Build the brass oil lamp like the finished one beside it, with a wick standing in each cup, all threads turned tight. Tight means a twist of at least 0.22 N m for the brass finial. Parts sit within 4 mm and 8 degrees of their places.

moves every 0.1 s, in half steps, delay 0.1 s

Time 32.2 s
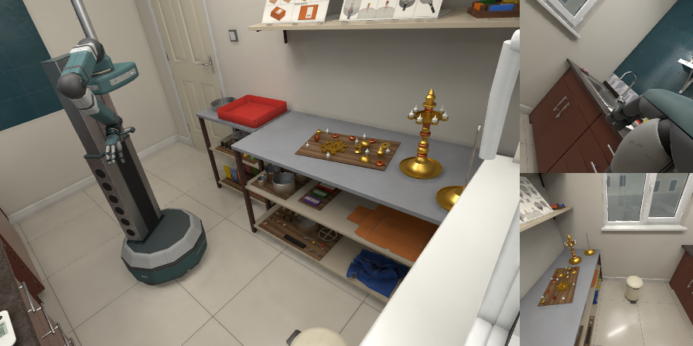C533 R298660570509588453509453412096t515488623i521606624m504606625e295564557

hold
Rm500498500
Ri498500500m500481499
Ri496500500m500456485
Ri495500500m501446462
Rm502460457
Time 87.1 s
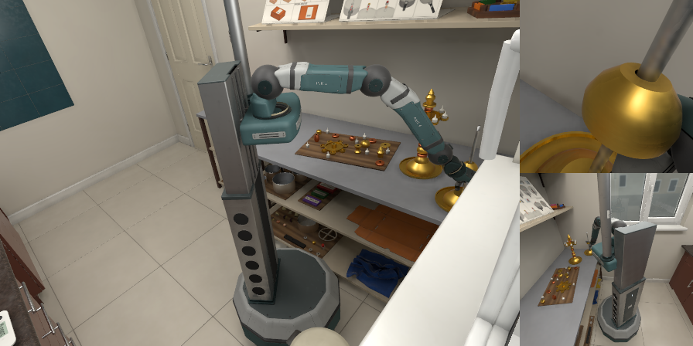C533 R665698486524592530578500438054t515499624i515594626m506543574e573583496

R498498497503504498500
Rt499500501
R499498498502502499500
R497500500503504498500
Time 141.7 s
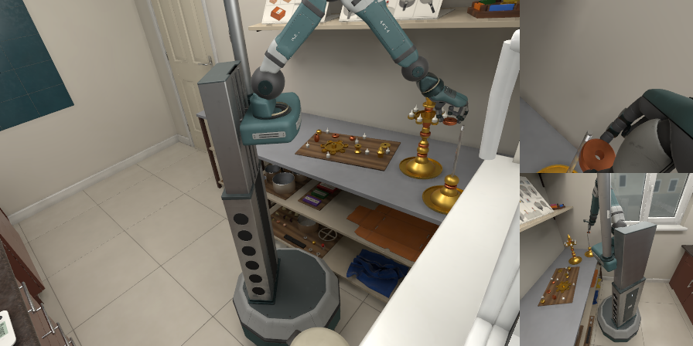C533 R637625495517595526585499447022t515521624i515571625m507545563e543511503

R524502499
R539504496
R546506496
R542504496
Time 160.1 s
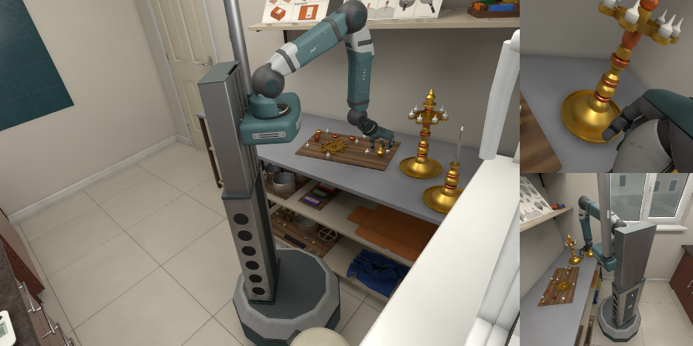C533 R599678556503595530600499493030t515515624i515578625m506543574e562541538

R472514610501474502500
R473514612501474502500
R470512611500474500500
R470512611502476499500
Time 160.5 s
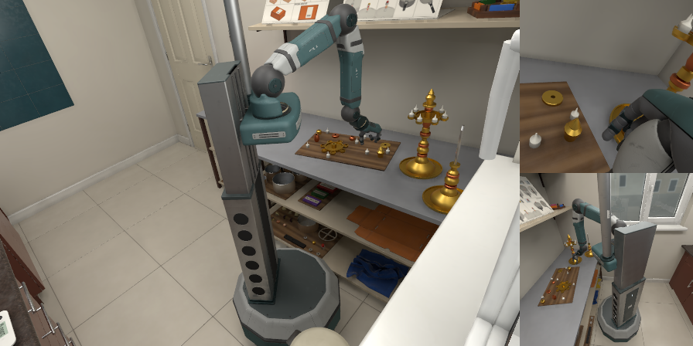C533 R593681579496595530599500512030t515515624i515578625m506543574e557544553

R471512609502476499500
R471512609500478500500
R472512610501478502500
R471512609500478500500
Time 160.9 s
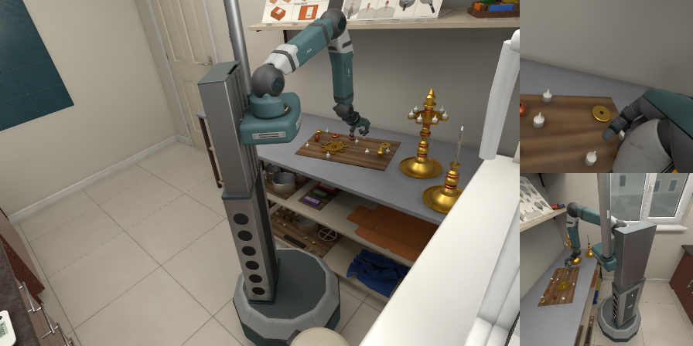C533 R586683602491595529596500529030t515515624i515578625m506543574e550548565

R471514609500480500500
R471512609502482499500
R471512609502482499500
R469512607500482500500
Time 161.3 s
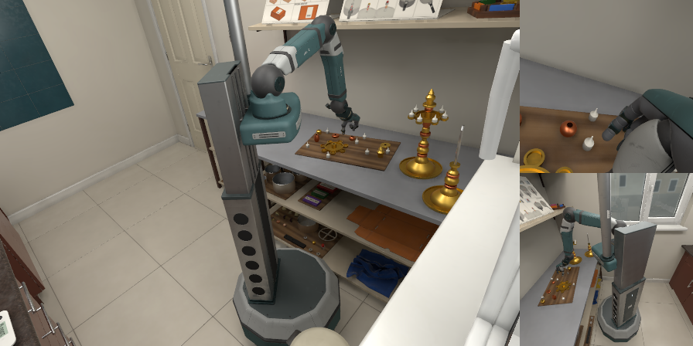C533 R580686625487595528590500544030t515515624i515578625m506543574e543555575

R472512600500484500500
R474510593502486499500
R480508574502490499500
R485504551500494500500
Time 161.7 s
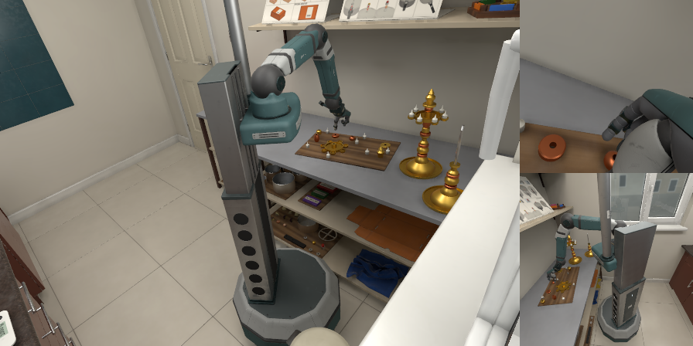C533 R574689647483595526584500555030t515515624i515578625m506543574e537562582

R491502529500496500500
hold
hold
R500502500
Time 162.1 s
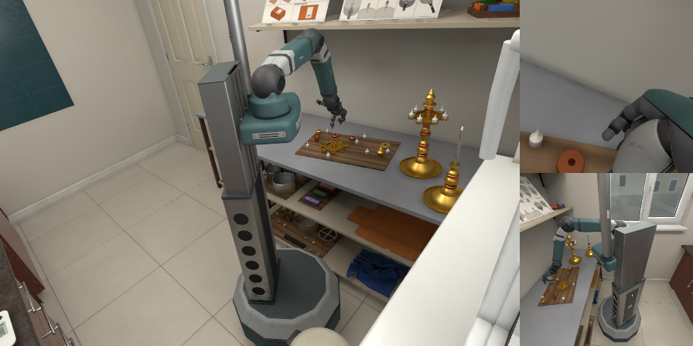C533 R573689651483595525583500556030t515515624i515578625m506543574e536563583

R500510507
R501524514
R499542526500498500500
R498556531500496500500
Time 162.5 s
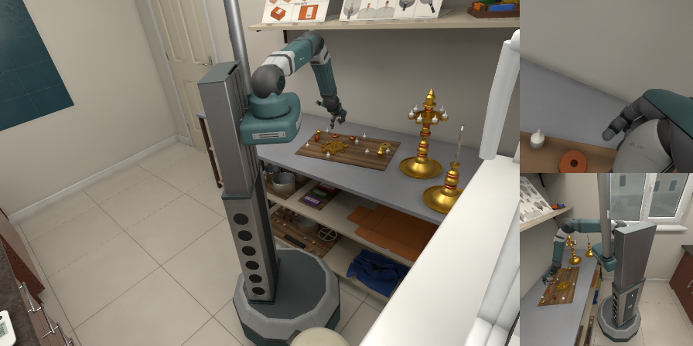C533 R573693653482595525583500556030t515515624i515578625m506543574e536570584

R499560526
R501558514
R500546507
R501530502502500499500t500505500i500495500
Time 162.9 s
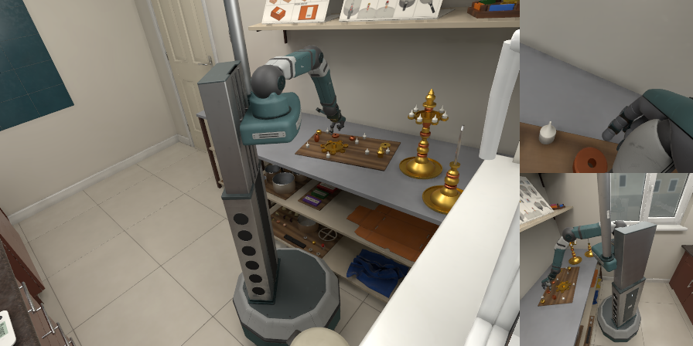C533 R572706658482595525582501558030t515515624i515578625m506543574e535584585

R500516500
Rt500505500i500495500
R500500500t500504500i500495500
Rt500504500i500495500
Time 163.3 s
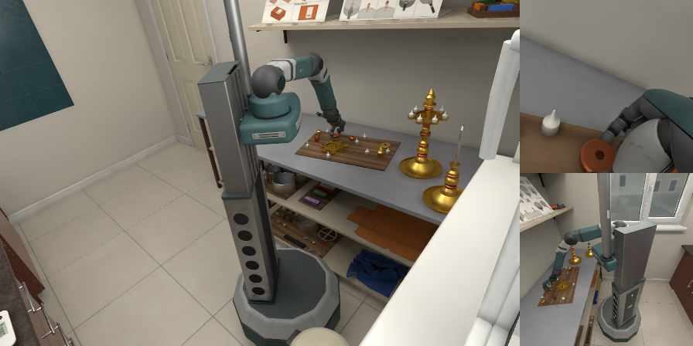C533 R572709658482595525581500558024t515520624i515573625m506543574e534586584

Rt500501500i500498500
Rt501505499i501495499m500500498
Rt501509498i501492498m500500497
R500494500i501492498m500500497
R500482500t500507499i500494499m500500497
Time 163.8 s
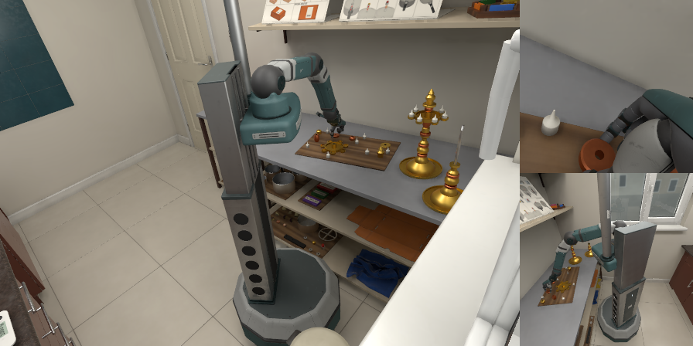C533 R572709658482595525582500558021t515521624i515571625m506543572e534586584

R502462499t500504500i500496500m500500497
R502446493m500500497
R507430475500504500500
R511426454500506500500t500506499i501494499m500501498
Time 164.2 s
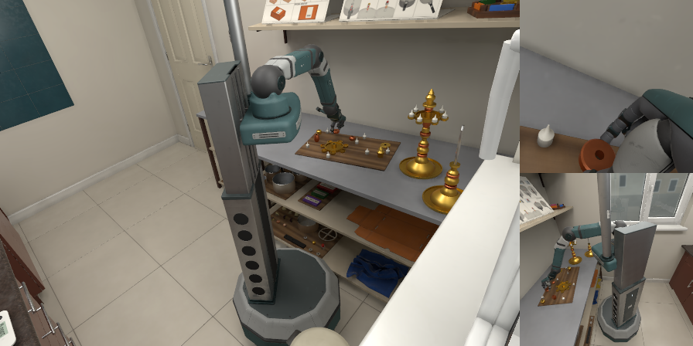C533 R573698656483595526582500557022t515520625i515572626m506543568e536574584

R518436430500510500500t500507499i501493499m500501498
R524450408498514501500t500508498i501492498m500501498
R525458399498516501500i501491498m500500497
R527458398498516501500t501510498i501491498m500500497
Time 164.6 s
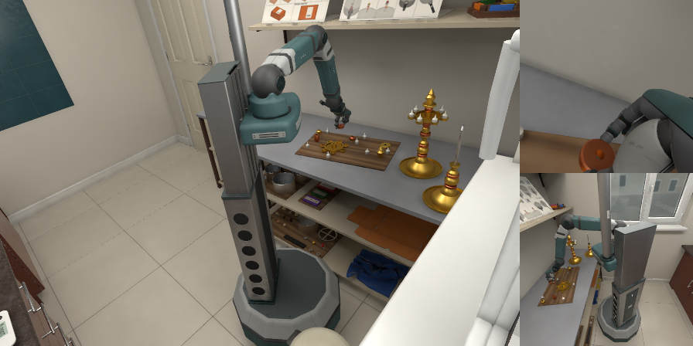C533 R578686638485595528587500549022t515521624i515571625m506544565e540557578

R528460397498516501500
R528460397500516500500m500501499
R528460397500518500500
R528460397498518501500
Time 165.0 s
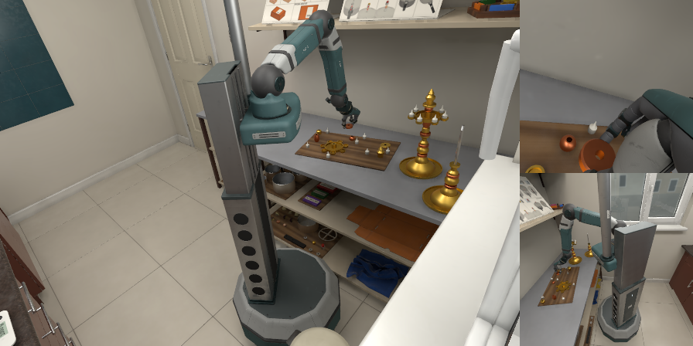C533 R584677617489595529593499538022t515521624i515571625m506545563e545544568

R527460395498520501500
R527460395500520500500
R530460396500522500500
R533460396498522501500
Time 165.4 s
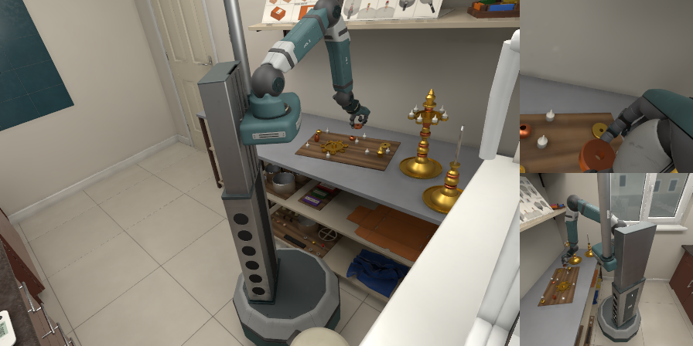C533 R590668595493595531597499523022t515521624i515571625m506545563e549534556

R533460396498522501500
R534460398500522500500
R537460398500524500500
R538460397498524501500
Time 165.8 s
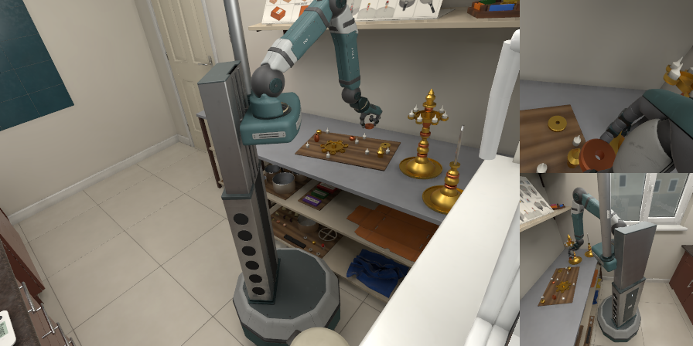C533 R598659574498595532600500506022t515521624i515571625m506545563e550525543

R540460399498524501500
R542458399500524500500
R544460401500524500500
R546458401499524498500
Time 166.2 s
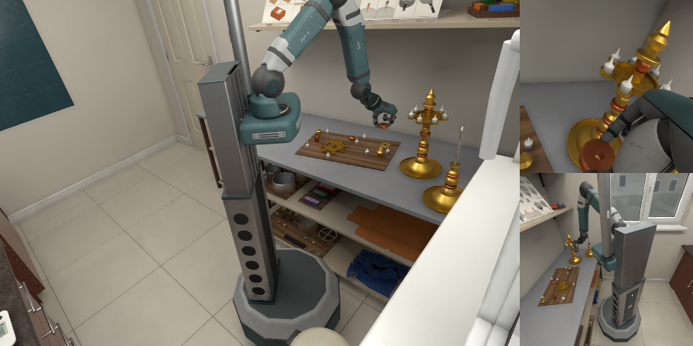C533 R607651553504595531599500488022t515521624i515571625m506545563e549518530

R548458403499522498500
R546458401498522501500
R545460402498522501500
R546458404500522500500
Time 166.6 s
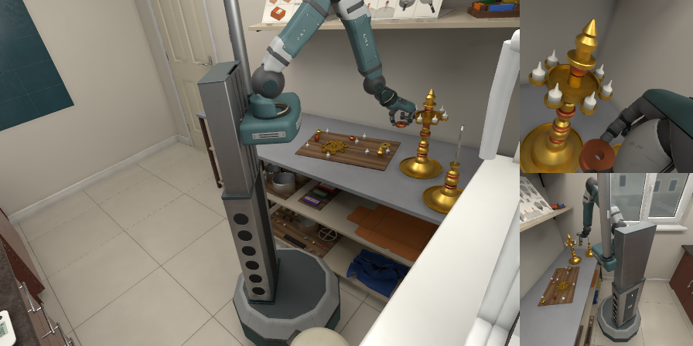C533 R617642534509595530596500472022t515521624i515571625m506545563e546513519

R546458401499520498500
R546458401499520498500
R545458402500520500500
R544458405500518500500
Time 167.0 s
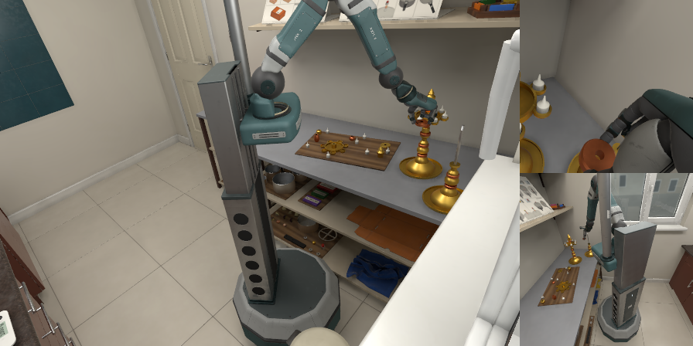C533 R628633513513595528590500457022t515521624i515571625m506545563e544511510

R541462410500516500500
R537468418500514500500
R528476440500510500500
R518484460499506498500
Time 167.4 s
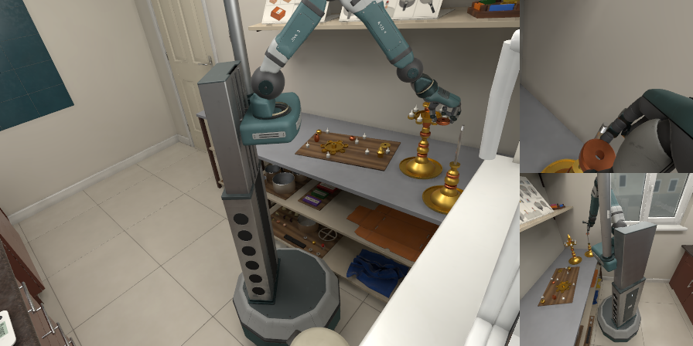C533 R636626497516595527585501448022t515521624i515571625m506545563e543511504

R507490480
R501496492
hold
hold
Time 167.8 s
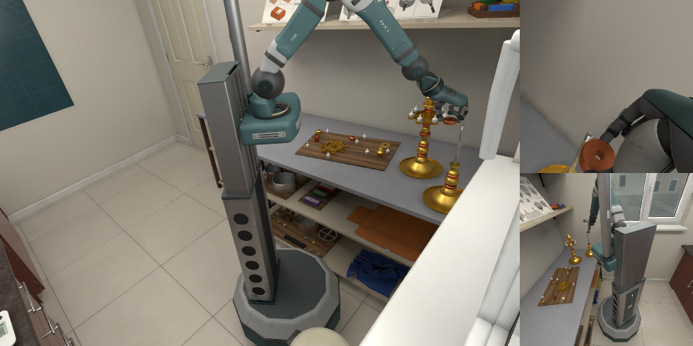C533 R637625495517595526585500447022t515521624i515571625m506545563e543511503

R510502497
R523502498
R538504497
R546506496
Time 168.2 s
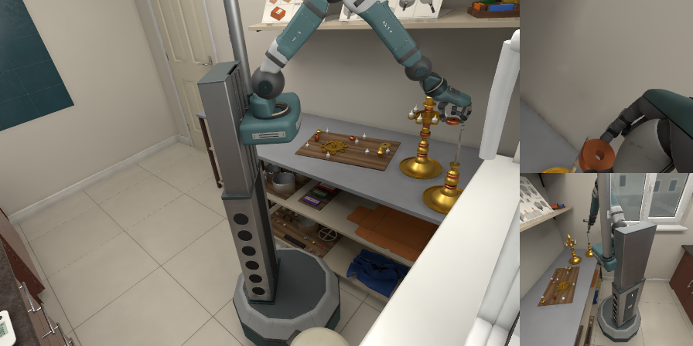C533 R641625494517595526585500447022t515521624i515571625m506545563e546513503

R542504496
R530504497
R516504498
R504508499
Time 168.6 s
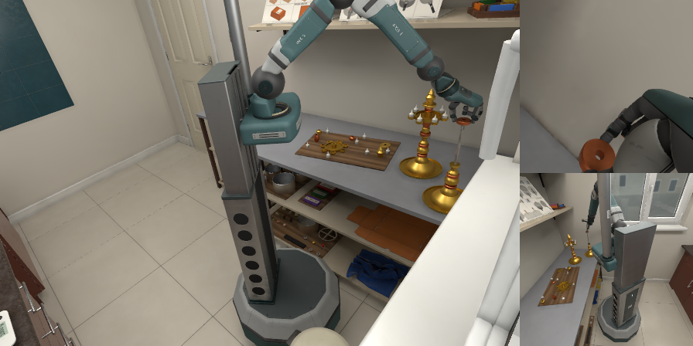C533 R648627494517595526585500447022t515521624i515571625m506545563e550517503

R500508500
R497510500
R499512498
R500510500
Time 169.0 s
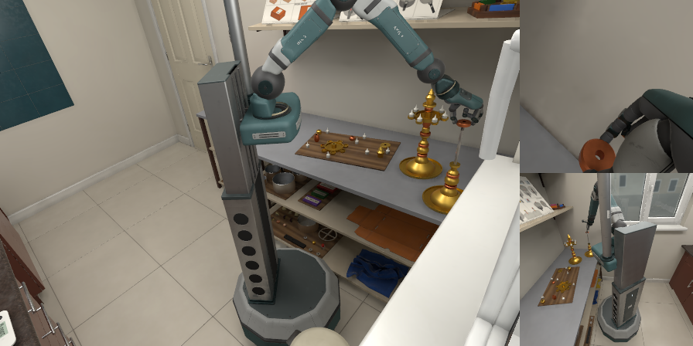C533 R648629494517595526585500447022t515521624i515571625m506545563e551519502

R500506500
hold
hold
hold
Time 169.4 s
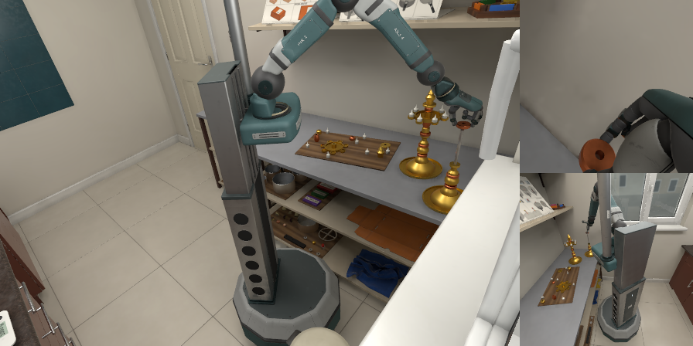C533 R648630494517595526585500447022t515521624i515571625m506545563e551519502

R500510500
R500524500
R500544500
R500560500
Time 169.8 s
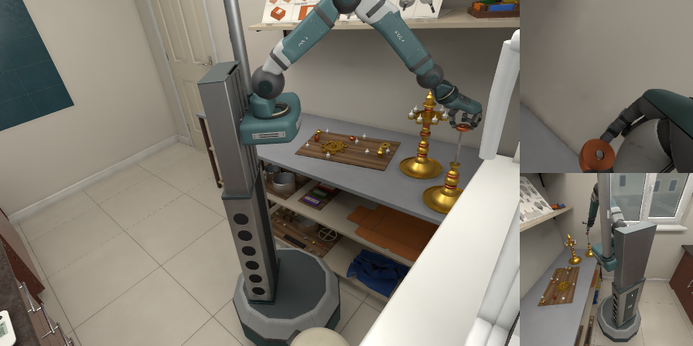C533 R648635494517595526585500447022t515521624i515571625m506545563e554522502

R500576500
R500586500500500500500t501506499i500494499
R500590500i500495499m500499501
R500586500i501494499
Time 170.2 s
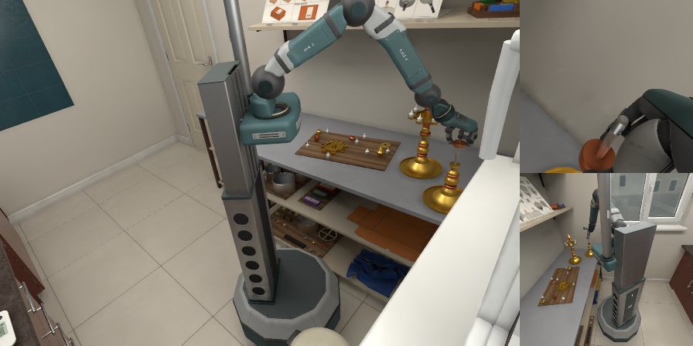C533 R648653494516595527585500447023t516521624i515571625m506545563e562533501

R500570500t500508499i501493499
R499554498i501492498
R499536498m500501499
R499524498t500504499i500496499
